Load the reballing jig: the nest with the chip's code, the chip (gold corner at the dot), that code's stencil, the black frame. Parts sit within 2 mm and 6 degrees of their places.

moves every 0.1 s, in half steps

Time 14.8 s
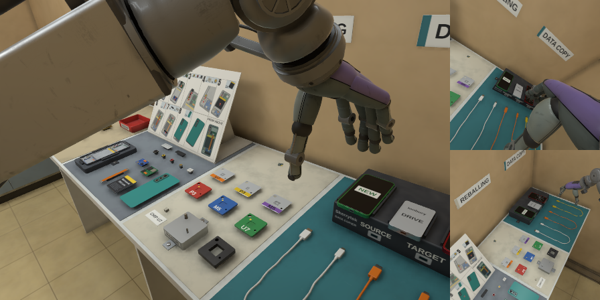C528 R529546332500600500584500554093t515490622i521603619m504605623r487605619l472601598e485505310

R498498499
R498492499
R498478499e500480500
R498464499e500466500
R498456499e500458500
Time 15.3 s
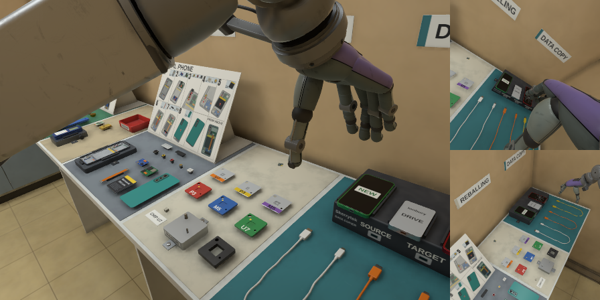C528 R529541332500600500584500554093t515490622i521603619m504605623r487605619l472601598e485501310

R498460499e500460500
R498472499e500472497
hold
hold
hold
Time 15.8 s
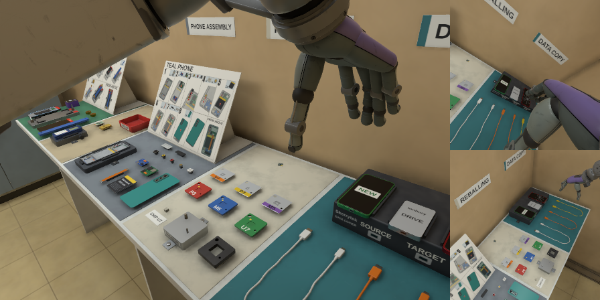C528 R529537332500600500584500554093t515490622i521603619m504605623r487605619l472601598e485495310

hold
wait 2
B497506500
B491518500
B485531500
B481539501
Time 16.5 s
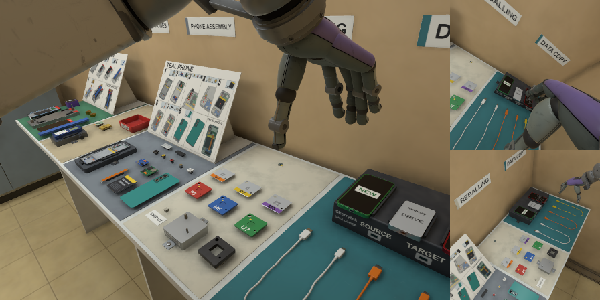C528 R523537335500600500584500554093t515490622i521603619m504605623r487605619l472601598e477495315

B480540501
R501498498 B482535500
B488523500
hold
hold
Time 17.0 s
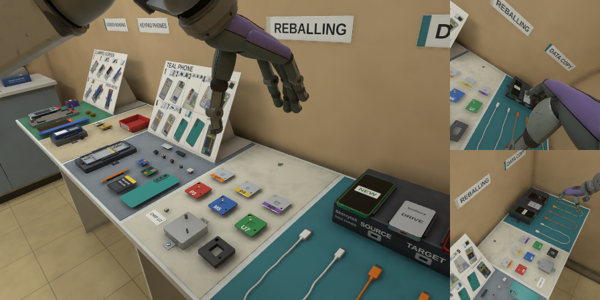C528 R507536345500600500584500555093t515490622i521603619m504605623r487605619l472601598e463495323

hold
hold
hold
hold
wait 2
Ri499500500m500493501r500498501
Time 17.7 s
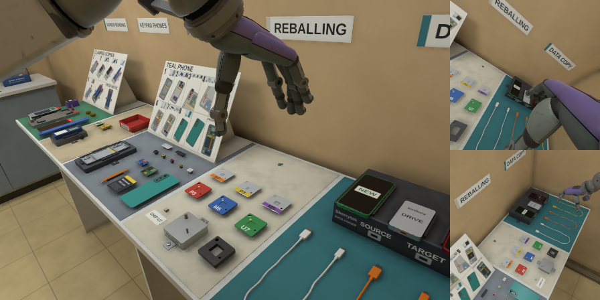C528 R508536344500600500584500555093t515490622i521603619m504605623r487605619l472601598e463495323

Ri497500500m500469498r500479503l500492504
Ri495500500m501450485r500454495l502470507
Rm502446472r503436471l507443493
Ri497500500m502464472r504451461l509443472
Rm501483482l509464470
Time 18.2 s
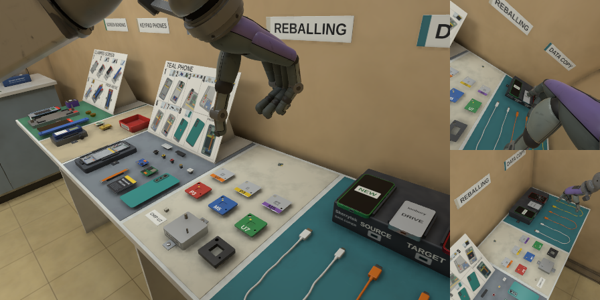C528 R508536344500600500584500555071t515490622i516603619m505548605r489547606l475556602e463495323

Rm501494491r501493485l505486477
Rm500496493r500498497
R499500502t500502500i500498501m500498494r500497493l501499495
R498504513t500506500i500495502
R498512526t500509500i500492502
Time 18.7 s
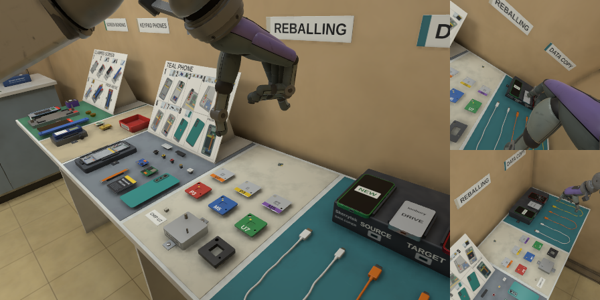C528 R508537345500600500584500555061t515492622i515601619m506537587r491532580l482532571e463496324

R498522540502498501500t500510500i500491502r500500498
R499532549502496501500t500509498i500491500
R498538550502496501500t500511492i500491495
R499542549503496502500t500511488i500491490
R497544545503494502500t500509488i500490486
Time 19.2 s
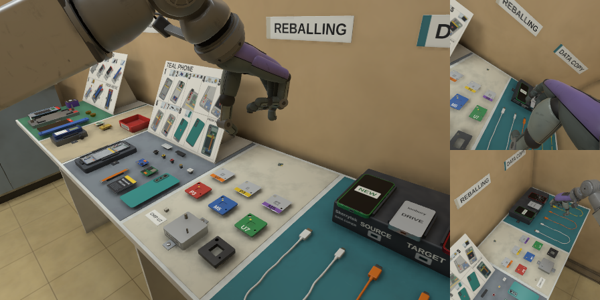C528 R508544356499600501582501557039t515508617i515587618m506537587r491532579l482532570e464503333

R498546543503494502500t501509491i501490489
R499548539503494502500t501506495i501496493
R500550537503494502500t501505497i501497497
R499552536503492502500t500504499i500497499m500499500
R498554533503492502500t500509498i501491498m500498497r500499496l501499497
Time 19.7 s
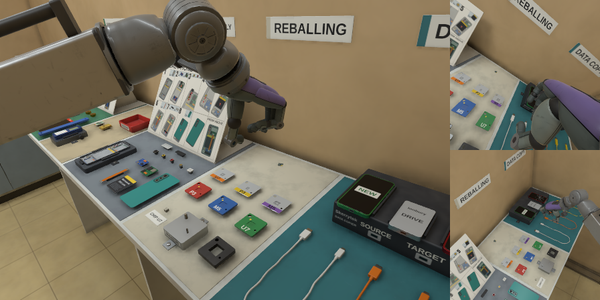C528 R508559369496600503579501562022t517520606i517577605m506536587r491532579l482532570e467514341

R498556530503494502500t500501500i500499500m501500500r500500499l500500501
R499556529503494502500t501505498i501495498m500500498r500499497l501500499
R500558527503494502500t500496500i499503501m500501502r500500501l500501502
R500558524503494502500t500497500
R499558522502496504500
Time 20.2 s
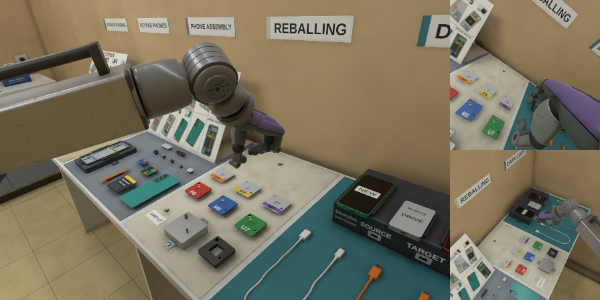C528 R508575377493600505575502566018t517522605i517574605m506536586r491531578l482532570e469528346

R499560519502496504500
R498560516503496502500
R498562516502496501500t500498501i500502500
R498560513502496501500t499494502i499505502
R499560509t498491506i498508507
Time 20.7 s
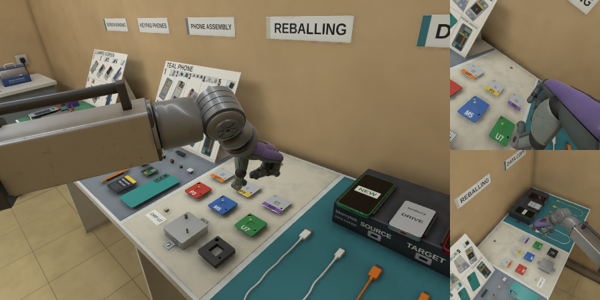C528 R508591381490599507572503569023t516519606i516577606m506536587r491531579l482532570e471542349

R499556504t499490509i499509510
R499546502500498500500i499507508
R499532502
R498520499t500499502
R498510499
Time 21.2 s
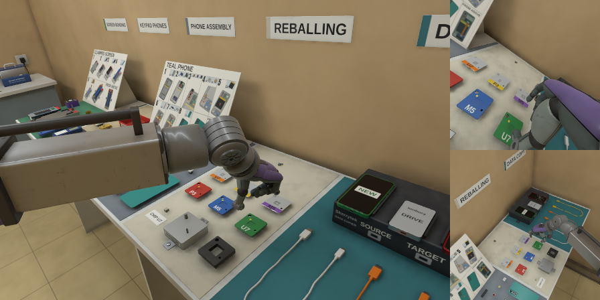C528 R508603383490599507571503570038t515509615i515587616m506536587r491531579l482532570e472551350

hold
hold
R500498497
hold
hold
R498496496
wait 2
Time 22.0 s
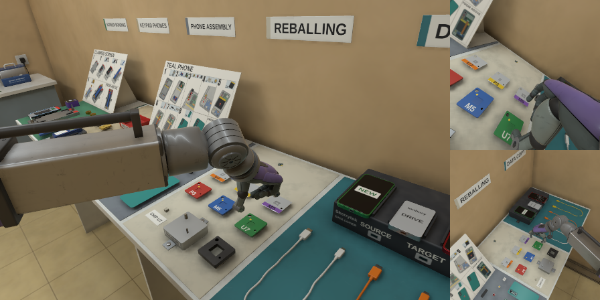C528 R508603382490599507571503570038t515509616i515587616m506536587r491531579l482532570e471552349

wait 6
R497498500
hold
hold
hold
R493514493
R487530488
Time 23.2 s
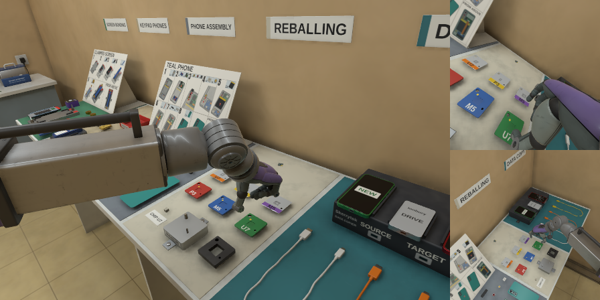C528 R507604382490599507571503570038t515509616i515587616m506536587r491531579l482532570e471553349

R487540488500502500500
R490544490
R493540493
R495532496
R498520499
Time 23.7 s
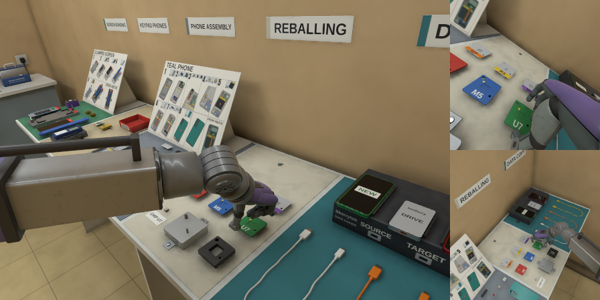C528 R505615380490599507572503569038t515509616i515587616m506536587r491531579l482532570e469561347

R498514499
R498508499
hold
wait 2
R498498499
R498500499
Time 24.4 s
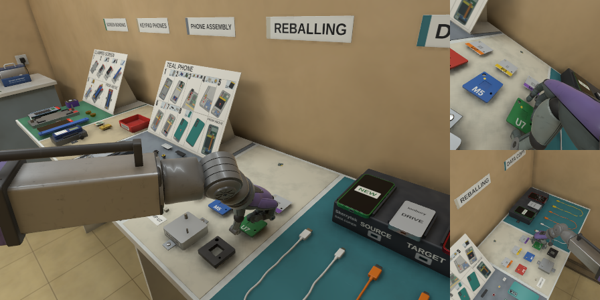C528 R505617380490599507572503569038t515509616i515587616m506536587r491531579l482532570e469563347

R498504499503500500500
R500504497
R500504497500500500500
hold
R498502499
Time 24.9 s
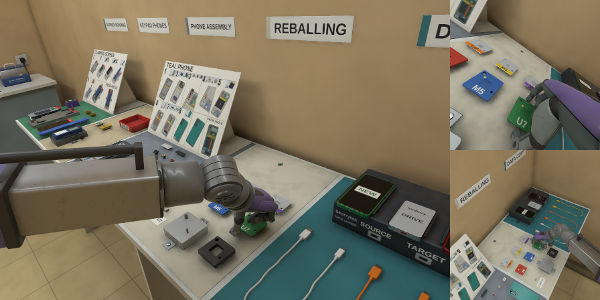C528 R505618380490599507572502569038t515509616i515587616m506536587r491531579l482532570e469565347

R498504499
R500504500
R500504500
R498504499
R498498499
Rt499500500
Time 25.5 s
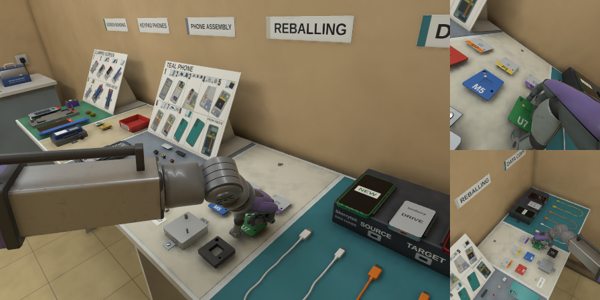C528 R505619380490599507572503569038t515509616i515587616m506536587r491531579l482532570e469565347

hold
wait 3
Rt500503496i500497496
Rt501505493i501495493
Rt501505493i501495493
Rt501505495i501495493
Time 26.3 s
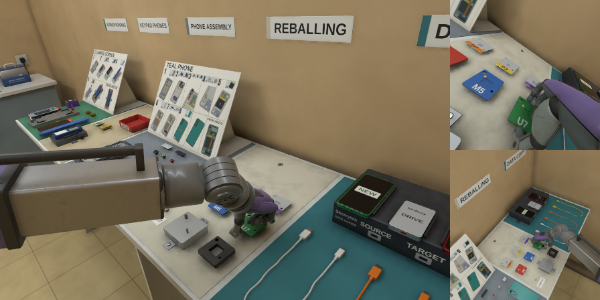C528 R505619380490599507572502569031t515513609i515582610m506536587r491531579l482532570e469565347

Rt501505497i501495495
Rt500501499i501495497
Rt500501500i500498500r500500499
Rt500503500i500497500m500499497r500499497l501499498
Rt500505500i500496500m500498496r500499496l501499496
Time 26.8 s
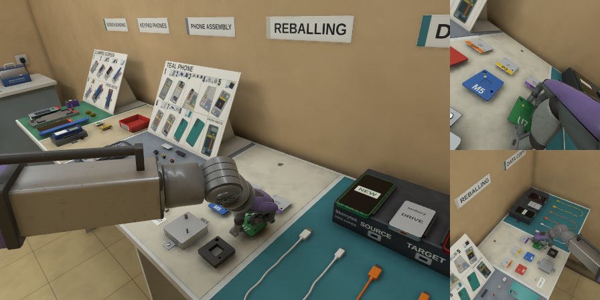C528 R505619380490599507572502569026t516516607i516578606m506536586r491531578l482532570e469565347

Rt500508498i501493497m500498496r500499496l502499496
Rt500509497i501492497m500498496r500499496l502499496
Rm500498496r500499496l502500496
Rm500499496r500499496l501499496
Rm501499496r500499496l501499496
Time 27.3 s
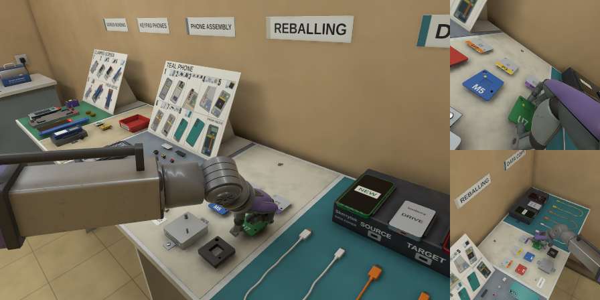C528 R505619380490599507572502569023t516517607i516579605m506533580r491530573l484531563e469565347

Rm501499496r500499496l500499496
Rm500499496r500499496
R498496499m500499496r500499496
R498494499m500500496r500500496l500501499
R498490499
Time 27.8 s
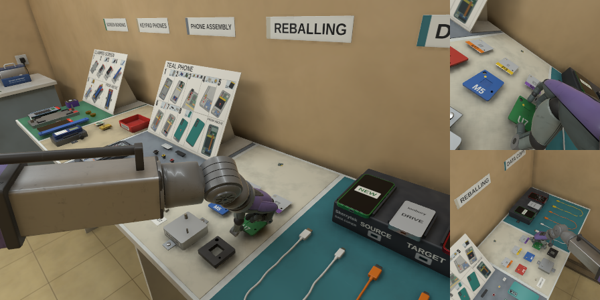C528 R505619380490599507572502569023t516518607i516579605m507532573r492528568l483530558e469565347

R498484499m500500497r500500496l500501499
R491476499
R480468498
R458466497503500500500
R435470495
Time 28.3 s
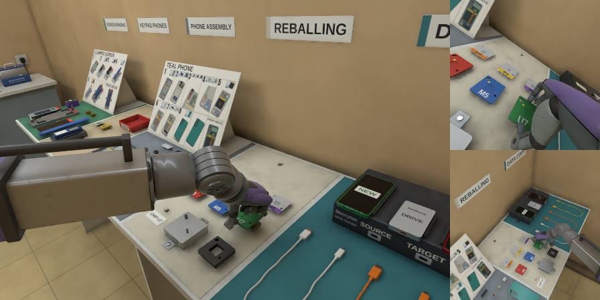C528 R501613380490599508572502569023t516518607i516579605m507532571r492528565l483531556e464560346

R414478492504498501500
R400486492
R401494493503498502500
R409498493
R428502494502500501500
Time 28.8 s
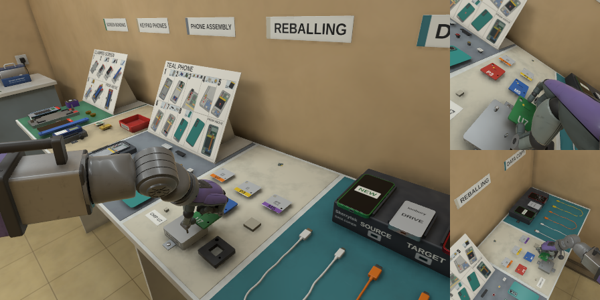C528 R477610378490599510571500570023t516518607i516579605m507532571r492528565l483531556e441558343

R444504496502500501500
R461502496
R475502497
R484500498
R491500499
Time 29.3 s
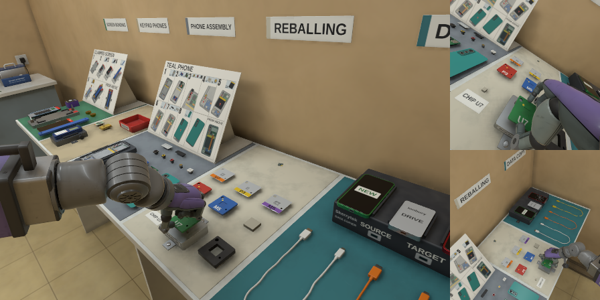C528 R467611378489599511571500570023t516518607i516579605m507532571r492528565l483531556e431558341

hold
hold
hold
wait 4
R500506500501498498500
R499514502500498497500
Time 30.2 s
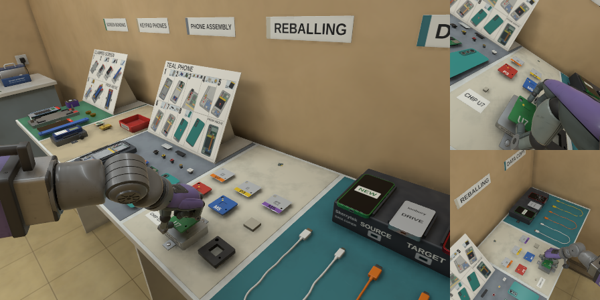C528 R466611378489599511571500571023t516518607i516579605m507532571r492528565l483531556e431559341

R500516503
R500514503498498499500
R502516501
R498510499t500504499m500501499r500501498
R496510495
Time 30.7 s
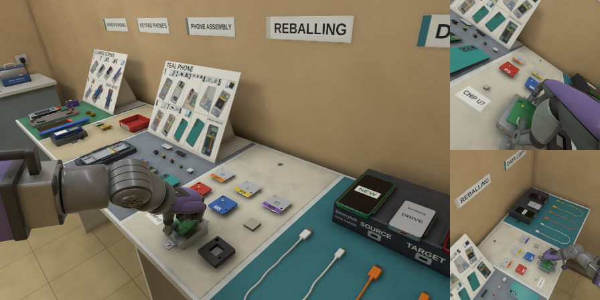C528 R467614379490599510570499571014t516525605i517576604m507532571r492528565l483531556e432561342

hold
hold
hold
Rt500498501i501494499m500500502r500500499l500500502
Rt500494504i500499503m500501508r500500503l500501504
R497498498t499488507i499505507m500503510r499501510l500501511
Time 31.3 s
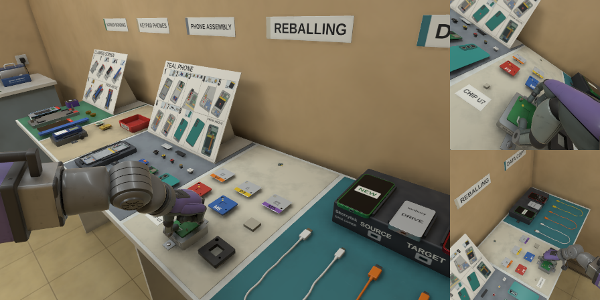C528 R467615378490599510570500571016t516524606i516577606m507533572r492529565l483531557e432562342

R497496498t499487506i499507507m499503513r499501508l500500509
Rt499487505m499503510r500501505
Rt499487504r500501503l500500502
Rt499487503r500501503l500501502
Rt499496501r500501503l500501502
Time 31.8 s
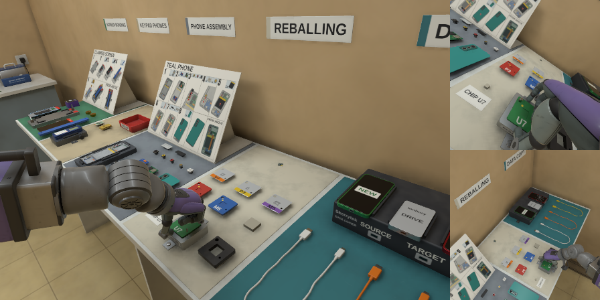C528 R467615378490599510570500571035t515511612i515584613m506536586r491531576l482531566e432561342

Rr500501502l500501504
R498496499t500501500
R498488499t500502499
R500480500t500502499
R501478498l500500501
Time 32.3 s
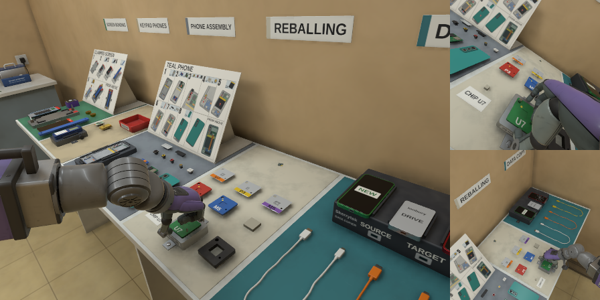C528 R467613378490599510570500571035t515510612i515584613m506537586r491532578l482532570e431560342

R500478497t500501500
R498478499
R500482500
hold
hold
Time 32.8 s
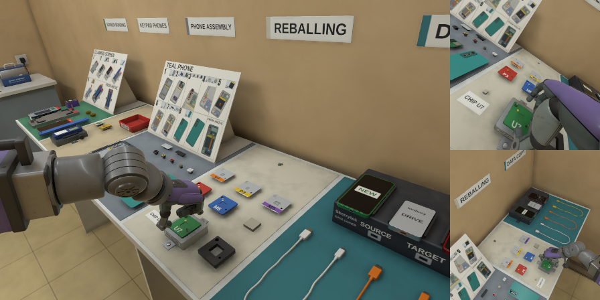C528 R467609378490599510570500571034t515511612i515584613m506537586r491532578l482532570e431557342

hold
B504501500
B515505500
B529510500
B540513500
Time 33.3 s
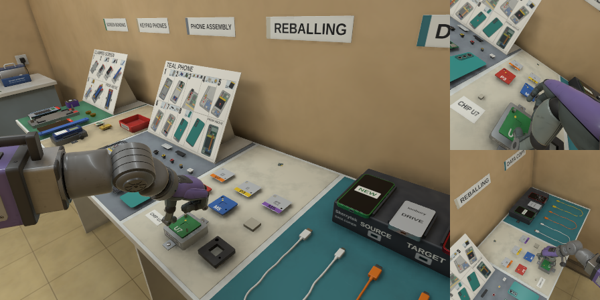C528 R470608383490599511570499571034t515511612i515584613m506537586r491532578l482532570e435557347

B543513500
R500500500 B538512500
B526509500
B511504500
hold
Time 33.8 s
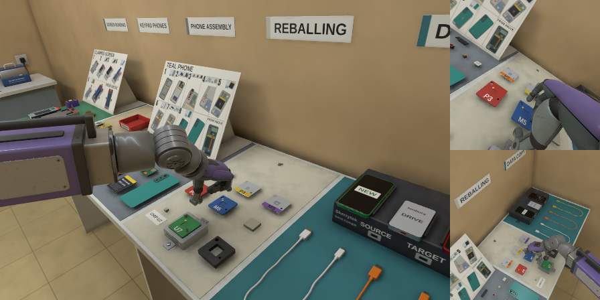C528 R482609398490599510570500571034t515511612i515584613m506537586r491532578l482532570e446556361

hold
hold
hold
hold
hold
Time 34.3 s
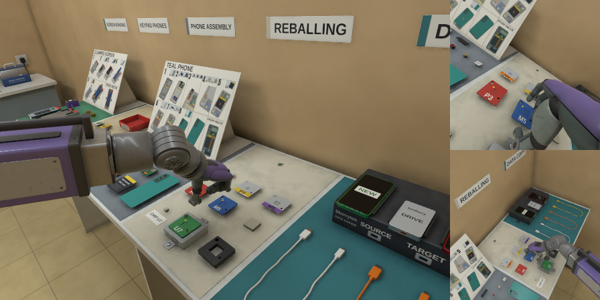C528 R482609397490599510570500571034t515511612i515584613m506537586r491532578l482532570e446557361

R509496509500504500500t500502497i500498497
R520494520500508500500t501506495i501495493
R536494536500522500500t502509494i501492493
R549496548500536500500t502510495i501490496
R559500558498550499500t501510497i501490499
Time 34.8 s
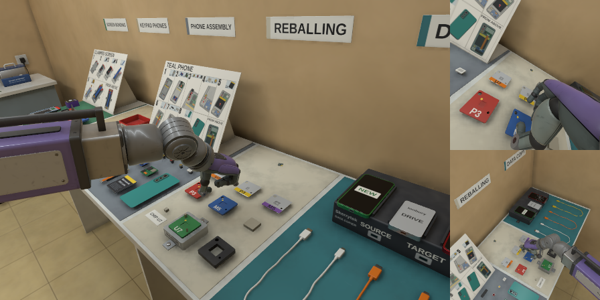C528 R489608404491599511580500560021t517520605i516576606m506537586r491532578l482532570e450556369

R563504563498558499500t501510498i501490499
R563508566498562499500t501509499i501494499
R563510563498562499500i501495499
R566512565500564500500t500500501i500499500
R568514567500564500500t500496500i501496499m500499499r500499498l501500499
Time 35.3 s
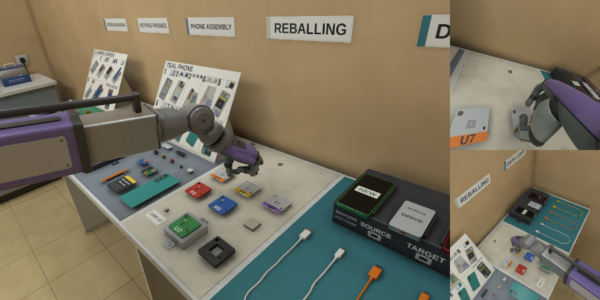C528 R504610419496599513599502515005t518531604i518566605m506536586r491532578l482532570e459558395

R568514569498560499500i500499500m500500501r500499500l500500501
R572514572497558500500t500501500i500497500m500500501
R567514568500550500500t500501500i500499500
R560512561500538500500t500503499i500497499m500500499r500500498l501500499
R548508547500524500500t500502500i500499500m500501500r500500499l500501500
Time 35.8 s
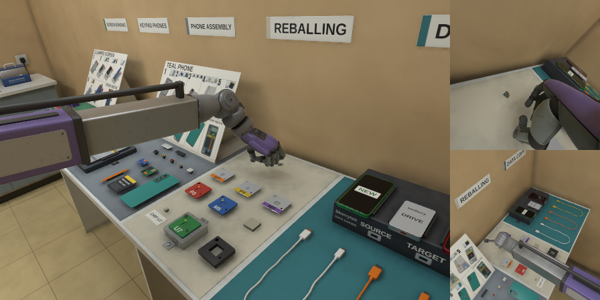C528 R524615439502599512593503463005t518530604i518563605m506536587r492531578l482532570e476562424

R536504536500514500500t500501500i500499500m500501500
R524502522t500503499i500497499m500499499r500500498l501500499
R515502513500504500500t500501500i500500499m500500501r500501500l501500501
R510500507t500501500i500501500m500500501
Rt500500501r500500501
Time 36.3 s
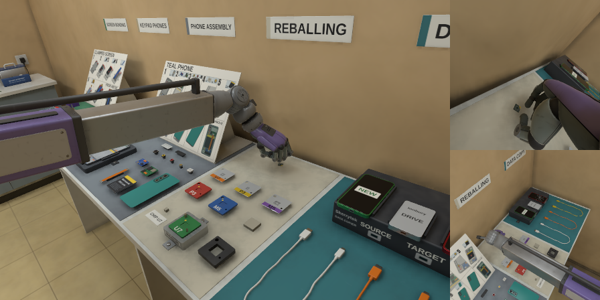C528 R530616446503599512590503456002t517532604i518562604m506536587r492532578l482532570e482563433

R501498498
hold
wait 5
R507504497501498498500
R514510498
R516518499
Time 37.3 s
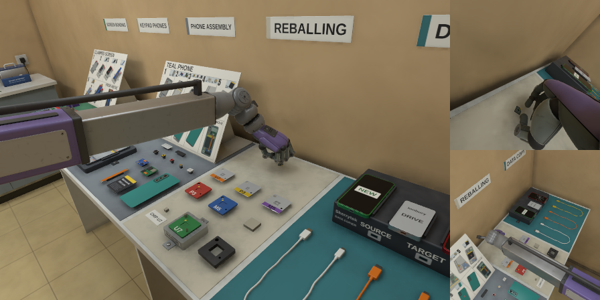C528 R532617446503599512590502457002t517533604i518563604m506536587r492531579l482532571e484564432

R511522498
R505520496
R501516498
R500510500
R500506500
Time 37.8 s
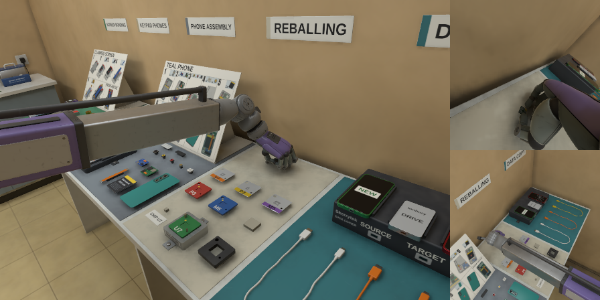C528 R533622446503599512590502457002t517533604i518563604m506536587r492531579l482532571e485569433

R500502497
hold
Rt500504500i500497500
Rt500505500i500496500
hold
Ri501496500
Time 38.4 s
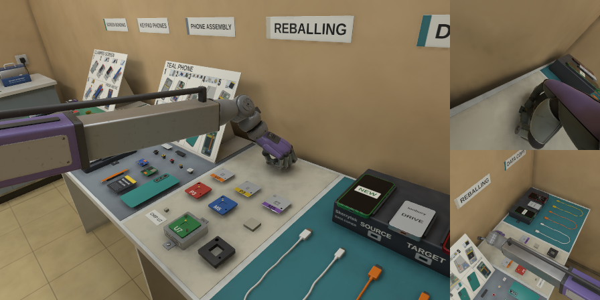C528 R533623446503599512590502457000t518535604i519559604m506536587r492531579l482532571e485569433

Rt500503500i501496499
Rt500500499i500498499m500500499r500500498
Rt500502498i500497498m500498496r500499496l501499497
Rl501499496
Rt501504498i501496498m500498496r500499496l502499496
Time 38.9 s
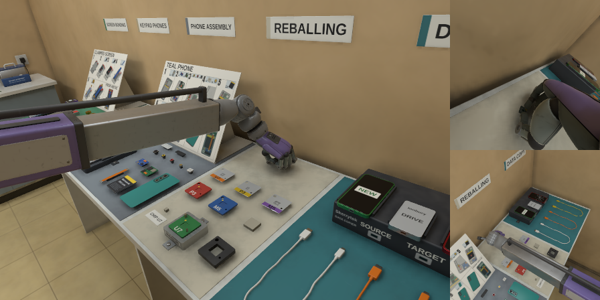C528 R533623446503599512590502457000t518535604i519559604m506535584r492531576l482531568e486569433

Rt500504498m500498496r500499496l502499496
Rm500498496r500499496l501499496
Rm500499496r500499496l501499496
Rm500499496r500499496l501500497
Rm500499496r500499496
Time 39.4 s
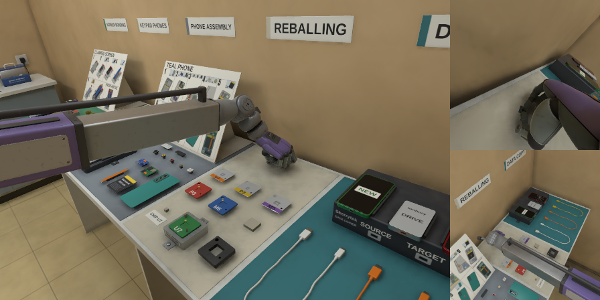C528 R533623446503599512590502457000t518536604i519559604m506533578r492529571l484530562e485569432

hold
Rm500500497r500500496l500501499
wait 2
R500500497m500500498r500500497
R500496497
R500490497
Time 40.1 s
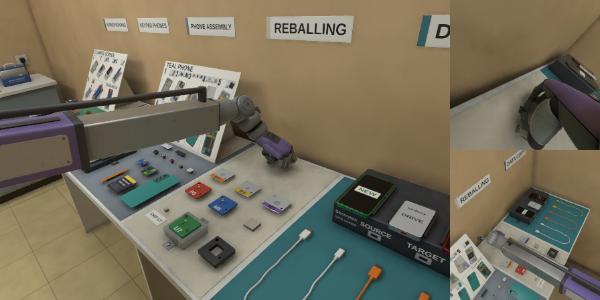C528 R533623446503599512590502457000t518536604i519559604m506532573r492529567l483531559e485569432

R500482497t500503498
R498472499t500501499i500497499m500501502r499500499l500500502
R498462499m500501503r499500501l500500503
R498458499m500501504l500500504
R500458497i501497498r500501501
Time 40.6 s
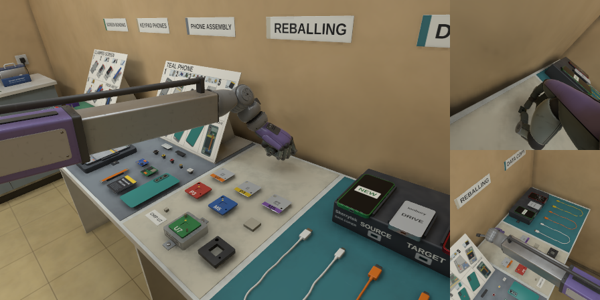C528 R533615446503599512590502457000t518536604i519559604m507533575r492529569l483531561e485563432

R500462497
R500470497
R500482497
hold
hold
hold
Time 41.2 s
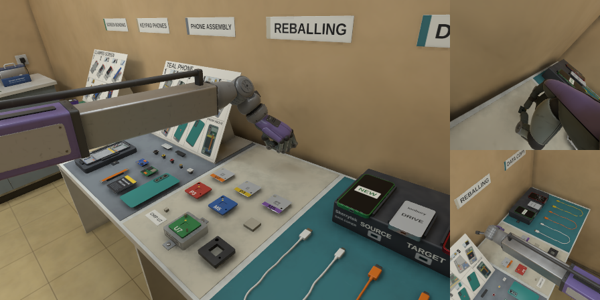C528 R533609446503599512590503457000t518536604i519559604m507534577r492530569l482531562e485557432

B496499500
B484495500
R498494496 B469491500
B458488499
B454487499
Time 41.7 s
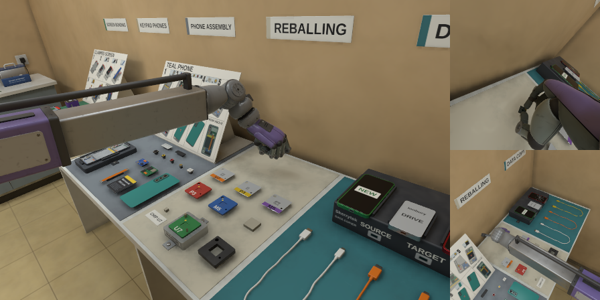C528 R525609436503599512590502457000t518536604i519559604m507534577r492530569l482531562e477557422

B457488499
B468491500
B484496500
hold
hold
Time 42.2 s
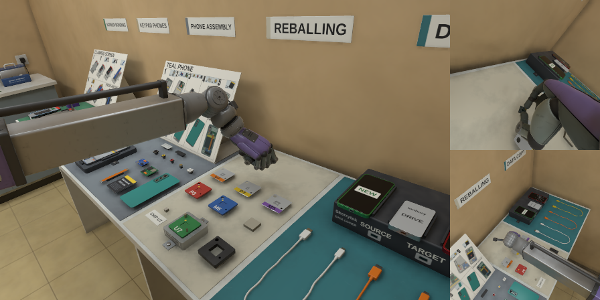C528 R516609425503599513590502457000t518536604i519559604m507534577r492530569l482531562e468557412

hold
hold
R489492487500494500500
R481492482498486499500
R474492474498472499500
